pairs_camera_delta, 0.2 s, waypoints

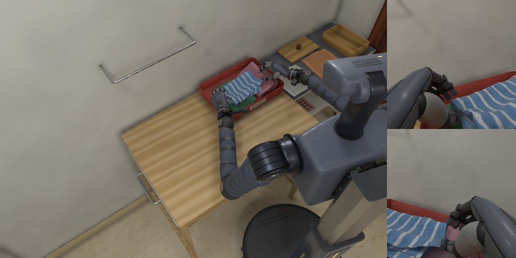R 363 -283 1645, -71 27 66, -46 -88 -14, 25, tips 15 27 124, 21 67 125, 4 67 125, -13 67 122, -28 70 109. L 158 -171 1588, 23 -28 93, 47 87 14, 25, tips 15 -27 125, 21 -67 125, 4 -67 125, -13 -67 122, -28 -69 109. Base. Camera 2099, -8 -58 -81

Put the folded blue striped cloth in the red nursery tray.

R: position x=+6 y=-4 z=+0 grip=-1 thumb thumb_x=+0 thumb_y=+1 thumb_z=+0 index index_x=+0 index_y=-1 index_z=+0 middle middle_x=+0 middle_y=+0 middle_z=+0 ring ring_x=+0 ring_y=-1 ring_z=+0 little little_x=+0 little_y=-1 little_z=+0 | L: position x=-4 y=+3 z=-3 rotation rx=+0.6 ry=+0.0 rz=+0.5 grip=-1 thumb thumb_x=+0 thumb_y=+0 thumb_z=+0 index index_x=+0 index_y=+0 index_z=+0 middle middle_x=+0 middle_y=+0 middle_z=+0 ring ring_x=+0 ring_y=+0 ring_z=+0 little little_x=+0 little_y=+0 little_z=+0 | base forward=+0 left=+0 turn_left=+0.0
